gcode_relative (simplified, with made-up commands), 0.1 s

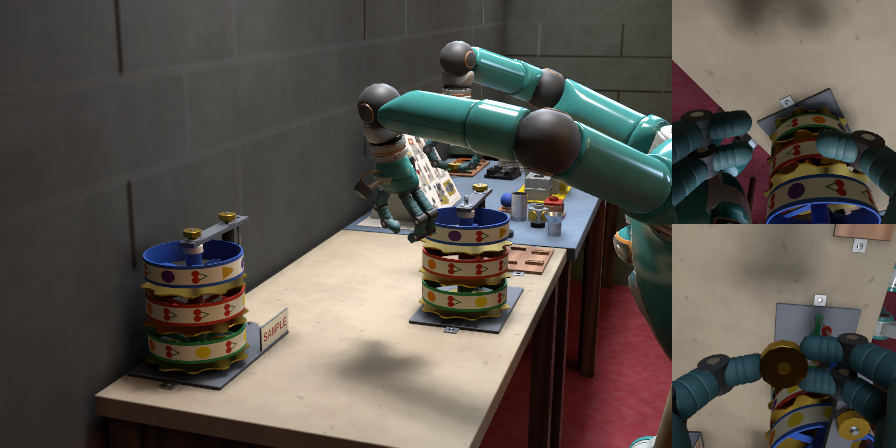R 523 -73 243, 0 0 -100, -99 -13 0, 20, tips 0 -21 129, 12 18 130, -12 15 130. L 506 329 205, -14 -22 -97, 84 -55 0, 41, tips 0 29 130, 12 -28 131, -12 -28 131. Base. Camera 82 1750 597, 35 -90 -24, -93 -36 -1

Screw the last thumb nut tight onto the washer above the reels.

T1 G91 G1 X-4.7 Y20.4 Z10.2 A0.3 B0.0 C2.7 S5.2
T2 G91 G1 X0.0 Y0.0 Z0.0 A0.0 B0.0 C0.0 S40.7
